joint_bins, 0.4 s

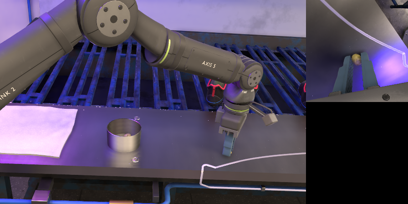R joints 62 67 44 0 69 -125, 372 -648 16, 0 0 -100, -90 44 0, 17. Camera -417 -396 567, 88 -5 -47, -2 -100 6

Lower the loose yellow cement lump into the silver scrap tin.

122 104 155 128 125 134 0
